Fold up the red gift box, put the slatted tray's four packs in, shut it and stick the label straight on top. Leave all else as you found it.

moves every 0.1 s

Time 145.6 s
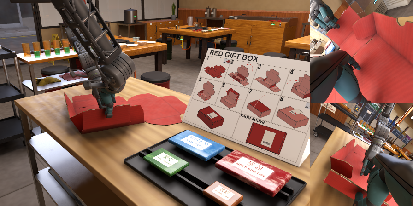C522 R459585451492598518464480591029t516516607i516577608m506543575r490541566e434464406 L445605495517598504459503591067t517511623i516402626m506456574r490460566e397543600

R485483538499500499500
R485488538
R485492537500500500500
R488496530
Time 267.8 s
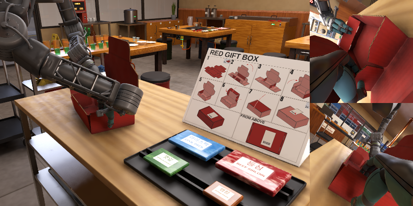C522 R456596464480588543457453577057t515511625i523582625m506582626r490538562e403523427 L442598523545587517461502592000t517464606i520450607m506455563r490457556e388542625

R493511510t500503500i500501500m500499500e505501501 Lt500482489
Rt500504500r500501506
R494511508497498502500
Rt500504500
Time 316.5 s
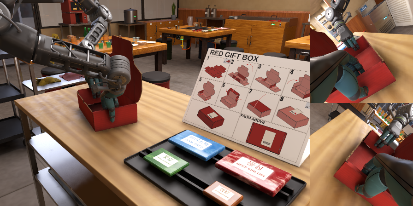C522 R460599468508600503451501587005t517538624i522558623m506558623r490544555e396513419 L430596519509598482454520586031t515472623i524426626m507426625r490459561e424522636

R499501502500500500500 L499500502
hold
Rt500518493i500497499 Lt500497500i499505499m500504500
R501501500 Lt501496499r500500499
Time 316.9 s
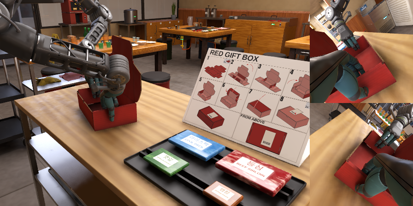C522 R460599469509600503450502587005t517539624i523560624m506559623r490544555e396513419 L430595520509598483454519586030t515473623i524428626m507428625r490459561e424522636

Rm500497498 Lt501494499
R501503500 L499501501t501493498i500505499m500504499r500500499
R500507500500502502500 L498501501t501492499r500499499
R500509500500502503500 L498501501t501492498i500506499m499505498r500499498
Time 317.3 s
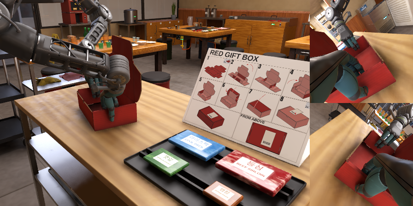C522 R460599469509600503450502587005t517539624i523559624m506559623r490544555e396513419 L429596520509598483454519586028t515471623i524429625m507429625r490459560e424522636

R500510500500502503500t500519492m500498499 Lt502491498i499506499m499506498
L499501501t502491498i499506499m500506499r500500498
Ri500498499 Lt503491498r500499498
Li500505499
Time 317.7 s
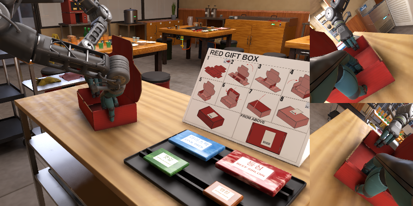C522 R460599469509600503451501587005t517538624i523559623m506558622r490544555e396513419 L429596520509598483454519587020t514468623i523433625m506432624r490457557e423522637

Lt503491498i500505499m500505499
Lt502494499i500504500m500504499
L500499500t502495499i500503500m500503499
R500509499 L500500500t502496499m500502499r500500499
L500503501t502496499i500502499
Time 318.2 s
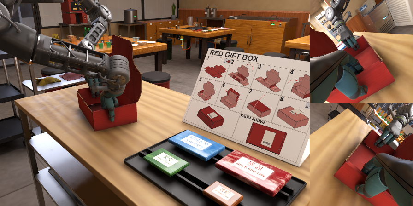C522 R460599469509600503451501587005t517538624i523559623m506558622r490544555e396513419 L429596520509598483454519587020t514468623i524433625m507433625r490457556e423522637

L499507501
L499509501m499501500
L500509500503500501500t502497500
L501508499510499505500i500501500r500500501
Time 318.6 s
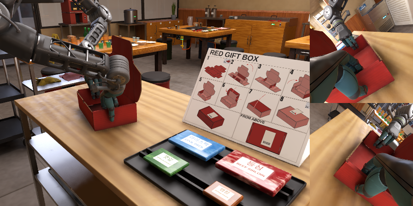C522 R459599469509600503451501587005t517538624i523559623m506558622r490544555e396513419 L429597520508599485454517587021t515469623i524434625m506433625r490457554e423523636

L502508499515499508500m500501500
L502508500517499510500r500501502e524492473
L501507501515500509500e514496478
L500506502509500505500
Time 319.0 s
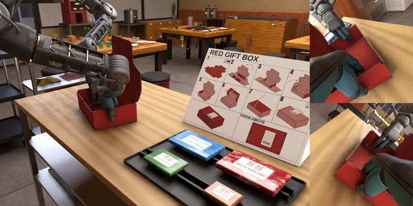C522 R460599469509600503451501587005t517538624i523559623m506558622r490544555e396513419 L429598519497600505453495588022t515470624i524433625m506433624r490457555e432519626

hold
L499504503
hold
L500503503t501488496i499503499m500503499r500500502
L500500504500501500500t502477491i499509498m500509497e497501505
L500498505499502499500t504468486i498514496m500514495r500500501e494503508
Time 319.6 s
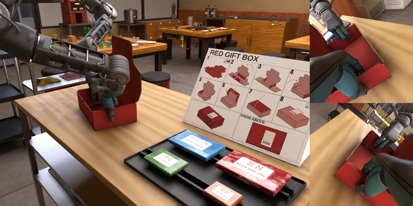C522 R460599469509600503451501587005t517538624i523559623m506558622r490544555e396513419 L429598520496600507454492588021t515468623i524433625m506432625r490457557e432519626

L500497505498502499500e492504510
L500498506t503469486i498515496m499515495r500501500e491504509
L499500506i498515496e493503507
Lm499515494r500501500e496502505
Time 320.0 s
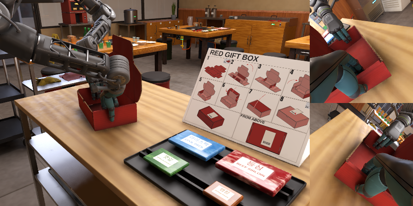C522 R460599469509600504451501587005t517539624i523559623m506559622r490544555e396513419 L429597520498600505456494589017t516466623i524434625m506434625r490456556e430521628

hold
L499501505
hold
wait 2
L499500506494499497500t502474488i498514495m500513494r500501499
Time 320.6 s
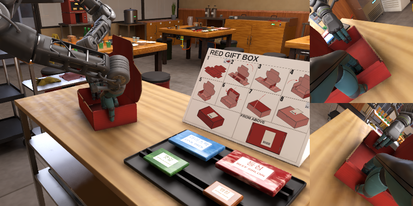C522 R460599469509600504451501587005t517539624i523559623m506559622r490544555e396513419 L429597520498600505456494590016t516466623i524434625m506434625r490456556e430521628

L498500507488499494500t501481492i499510497m500510496
L498499508485499493500t500486495i499506498m500506498
L498499507486500494500t500489496i500504499m500504499
L499503506491500496500t499492497i500502499m500502499
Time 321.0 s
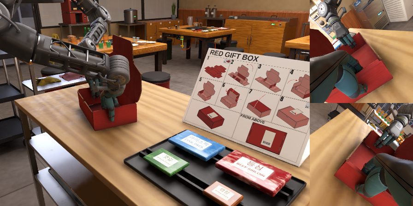C522 R460599469509600504451501587005t517539624i523559623m506559622r490544555e396513419 L429596521506599488456514589016t515466623i524435625m506435625r490456556e421524637

L499507505t499494498i500502500
L500509504t499496499m500502499
L500510504500499501500t499496499i500502500
L500511503506498504500t499496499m500501500r500501501e512497490
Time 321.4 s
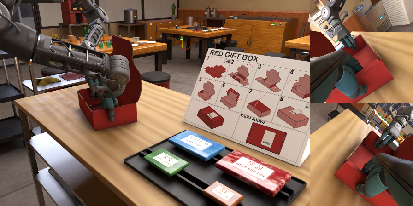C522 R460599469509600504451501587005t517539624i523559623m506559622r490544555e396513419 L429597521508598485457517589018t515468623i524435626m506435625r490456555e419525638

L501512502513498507500t501497499i499503499m500502499
L501512502516499509500r500501502
L501512502515499509500t500498500r500501503e518496477
L500510504510499506500i500501500r500501504e507500486
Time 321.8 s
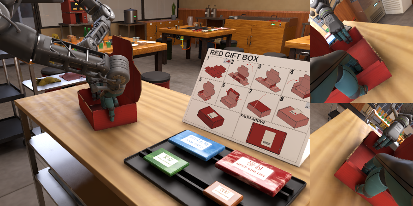C522 R460599469509600503451501587005t517539624i523559623m506559622r490544555e396513419 L430599520499600504456496590018t515469623i523436625m506436624r490457554e429521629

Lm500500501e500502496
hold
hold
L500507504501500501500t501494498i500503499m500502499r500501504
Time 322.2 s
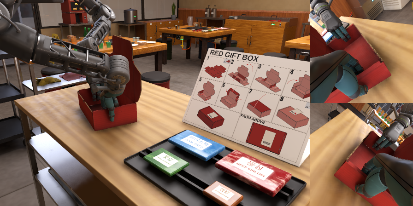C522 R460599469509600504451501587005t517539624i523559623m506559622r490544555e396513419 L430599520497600507456492589019t515469624i523435625m506435625r490457555e429522627

L501507503t502484494i499508497m500507497
L501506503501500502500t503473488i498514495m499513494
L501505504502500502500t503469486i498514495m499513494r500500503
Lt504469486i498514496r500500502
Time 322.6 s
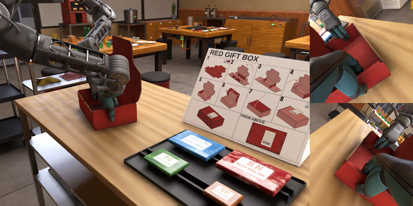C522 R460599469509600503451501587005t517539624i523559623m506559622r490544555e396513419 L430599520496600509456490589014t515467623i523438624m506438623r490457555e430521626

L501504504m500512495
L501504505r500500501
Lt503470486
L500504505
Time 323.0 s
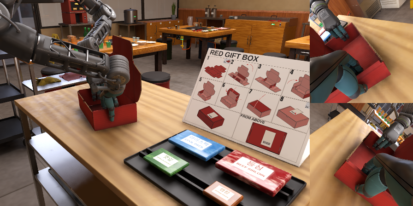C522 R460599469509600503451501587005t517539624i523559623m506559622r490544555e396513419 L430599520496599510457489590013t515466623i523439625m506439624r490456555e431521626

hold
hold
L500502506494499498500t502476491i499509497m499508497
L499500507489499495500t501481493i500507497m500506498
L499499508486499494500t501484495i500505498m500504499
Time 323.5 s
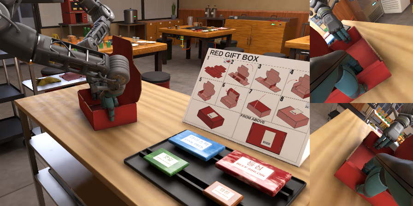C522 R460599469509600504451501587005t517539624i523559623m506559622r490544555e396513419 L430598520501600501457500590013t515467624i524439624m506439624r489456556e428522630

L498499508485499494500t500486496i500504499m500502499
L498498509485499493500t500488496i499502499m500501499
L498499508486499494500t500490496
L498503506490499496500t500489497i499506499m500505499
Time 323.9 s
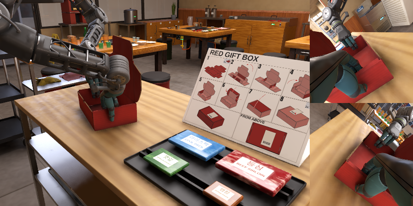C522 R460599469509600504451501587005t517539624i523559623m506559622r490544555e396513419 L430597521509598482457521588014t515465623i523436625m507436625r489456556e417525639

L499507504t500491498
L499511504t500491498
L499514504501499501500
L500515504506499504500t501491497
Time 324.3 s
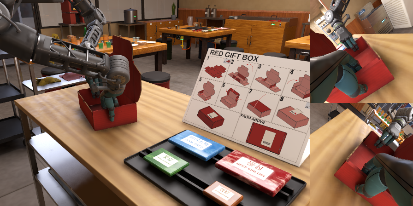C522 R460599469509600504451501587005t517539624i523559623m506559622r490544555e396513419 L430597521511597480458523588013t515466624i523439625m507439625r489456556e414526640

L500515503510499506500e521495486
L500516503512498507500t501491498e524493482
L500516503512498507500e521494481
L500515504509499506500e511498487
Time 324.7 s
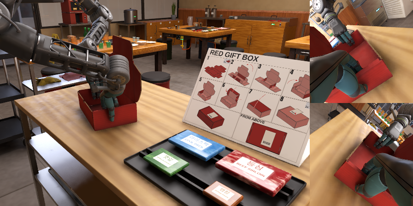C522 R460599469509600504451501587005t517539624i523559623m506559622r490544555e396513419 L430598521503600497456504590010t515466624i523441625m506441624r490457553e425523633

Li500502499e502502495
L499513505
hold
Lt501489496i499503499m500502499
L499511504t502479492i499508498m499507497r500500504
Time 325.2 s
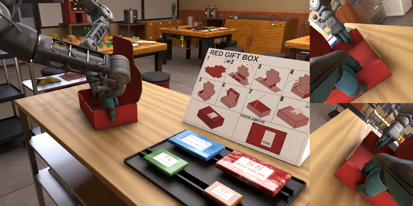C522 R460599469509600503451501587005t517539624i523559623m506559622r490544555e396513419 L430598521502600499457502590009t515465624i523442624m506441624r490457553e426522632

L500508504t504469485i498513495m499511494
L500507503r500500503
L500506503t504468485i498513495m499511495
L500505503
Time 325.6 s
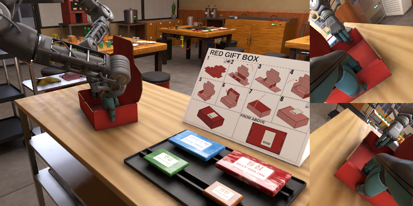C522 R460599469509600503451501587005t517539624i523559623m506559622r490544555e396513419 L430598521502600499457501590004t516464623i523444624m506444623r490457554e426522631

hold
hold
hold
L498504504495499499500
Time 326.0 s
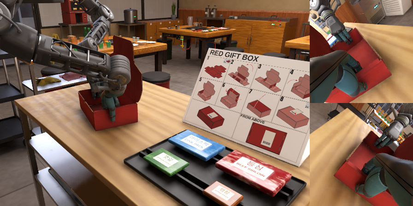C522 R460599469509600503451501587005t517539624i523559623m506559622r490544555e396513419 L430598521502600499457502590004t515463623i524445624m505444623r490457554e427522632

L498502505490499497500
L497500505488499496500
L497500505489499496500
L497503505492499498500
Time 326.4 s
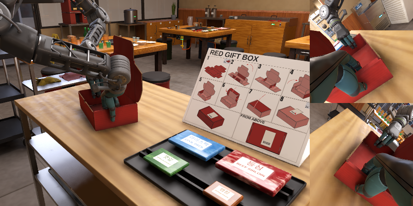C522 R460599469509600503451501587005t517539624i523559623m506559622r490544555e396513419 L430597521509599486457517589004t515463624i524444624m505444624r489456557e419525638

L498506504
L498510503
L498513503
L499514503503498504500e507499494
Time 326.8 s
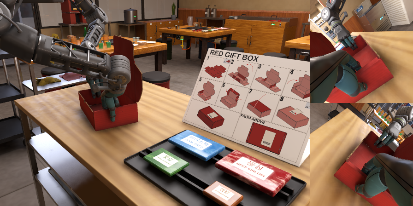C522 R460599469509600503451501587005t517539624i523559623m506559622r490544555e396513419 L430597521510598485458518589004t515464624i524446624m505445623r489456556e417525638

L499515503508498507500
L500515502510498508500
L499515502510498508500
L499515503507498506500
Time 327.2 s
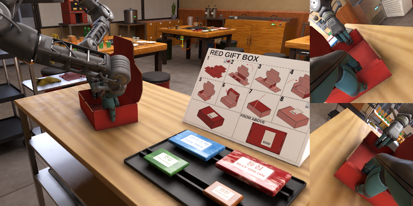C522 R460599469509600503451501587005t517538624i523559623m506558622r490544555e396513419 L430598521503600498457503590003t515464624i524446624m505445623r490457554e426522632

hold
hold
L499509505497499500500
L499504505495499499500
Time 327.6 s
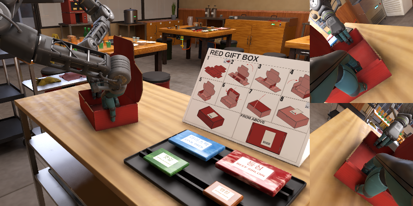C522 R460599469509600503451501587005t517538624i523559623m506558622r490544555e396513419 L430598521502600498456503590003t515464624i524445624m505445623r490457555e427522632

L499499505494499498500
L499497504494499498500
L499501503495500499500
L499507503
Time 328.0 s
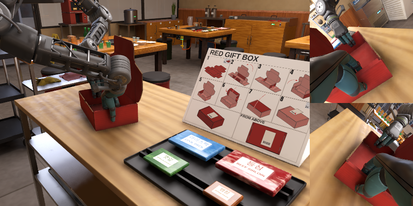C522 R460599469508600503451501587005t517538624i523559623m506558622r490544555e396513419 L431597521505600492457510590004t515464624i524445624m505445623r489456556e423523635

L499511502
L499514502
L500515501504498504500
L501515500509498507500e516496481
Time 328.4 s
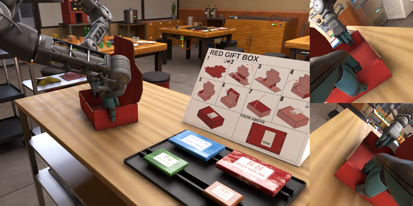C522 R461599469509600503451501587005t517538624i523559623m506558622r490544555e396513419 L431598521503600496457505590003t515464624i524446624m505446623r490457554e424523633

L502515498512498508500e520494476
L502515498511498507500e517496476
Rm500499500 L501514500507499505500e509499485
hold
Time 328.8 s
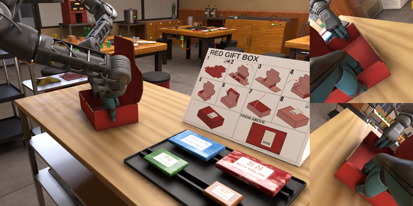C522 R461599468509600503452502587005t517538624i523559623m506558622r490544554e396513419 L431599520496600509456490589003t515466624i523448623m505448621r490457555e432520625

hold
L499512503
L499511503500499500500
L498508505496499498500
L497503507491500495500
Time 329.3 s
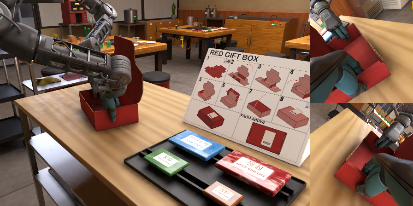C522 R461599468508600503452501588005t517538624i523559623m506558622r490544554e397513419 L431599520497600506456493589003t515466624i523448623m505448621r490457556e431520626

L496500508488500494500
L496498508487500494500
L496502507i497511495m501509495
L496508506496499499500
